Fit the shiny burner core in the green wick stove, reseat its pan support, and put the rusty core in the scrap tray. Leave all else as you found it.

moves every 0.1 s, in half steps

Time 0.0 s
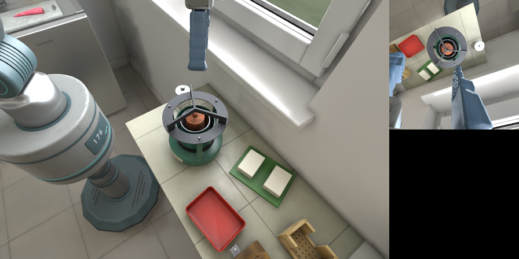C557 R503570353500600500509500600090e410484353

R497498500
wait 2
Re507492499
Re508486501
Re510482499
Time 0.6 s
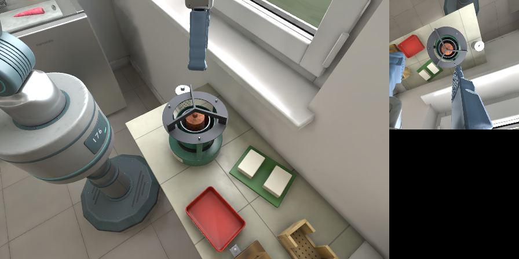C557 R503570353500600500509500600090e410482353

R497502500e510480499
Re511476501
Re513472499
Re513470499
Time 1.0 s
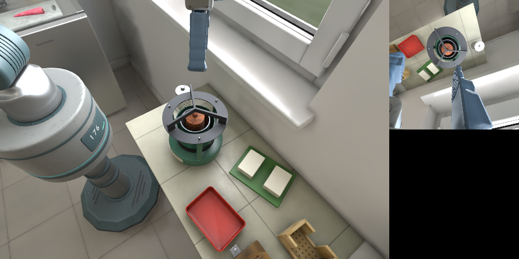C557 R503570353500600500509500600090e412478353

Re516468500
Re516466500
Re518464500
Re518464500
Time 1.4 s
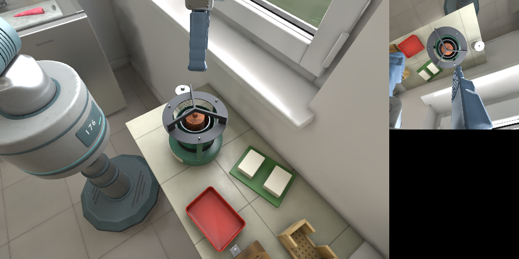C557 R503570353500600500509500600090e414470353

Re518464500
Re518466500
Re521466500
Re521466500
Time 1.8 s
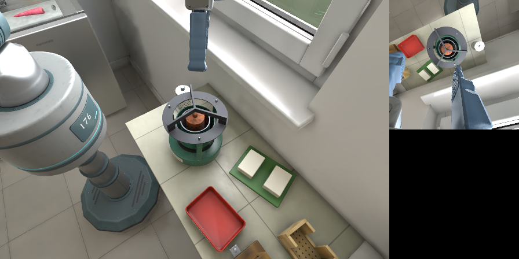C557 R503570353500600500510500600090e417463353

Re521466500
Re521468500
Re523468499
Re524468500
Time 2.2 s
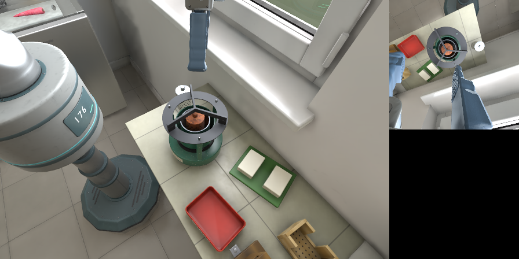C557 R503570353500600500510500600090e421456353

R497496500e524468500
Re524470500
Re524470500
R497496500e521476500
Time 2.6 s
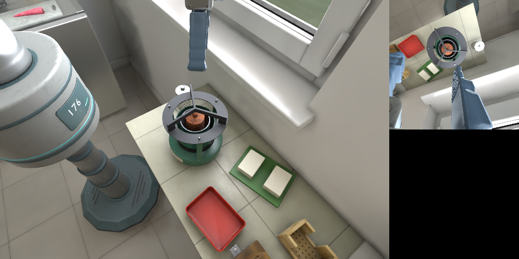C557 R503570353500600500510500600090e425450353

Re518482500
Re513488499
Re511490501
R497496500
